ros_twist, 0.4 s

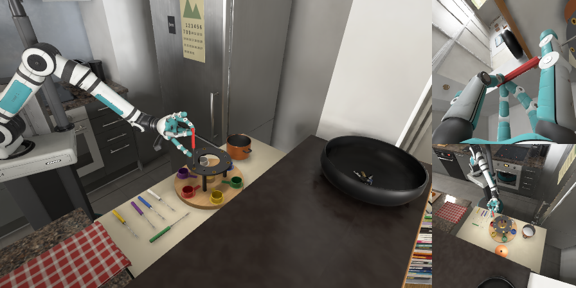R 420 668 331, 79 61 5, -61 79 2, 6, tips 0 -12 147, 94 -30 144, 6 9 144, -6 9 146, -89 -29 145. Base. Camera 1188 374 809, -74 39 -55, 47 88 0

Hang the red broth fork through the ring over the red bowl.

twist: {linear: {x: 0.000, y: 0.000, z: -0.013}, angular: {x: 0.00, y: 0.00, z: 0.00}}
gripper: {position: 0.002}
thumb: {thumb_x: 0.000, thumb_y: 0.000, thumb_z: 0.000}
index: {index_x: 0.000, index_y: 0.000, index_z: 0.000}
middle: {middle_x: 0.000, middle_y: 0.000, middle_z: 0.000}
ring: {ring_x: 0.000, ring_y: 0.000, ring_z: 0.000}
little: {little_x: 0.000, little_y: 0.000, little_z: 0.000}
cmd_vel: {linear: {x: 0.000, y: 0.000}, angular: {z: 0.000}}
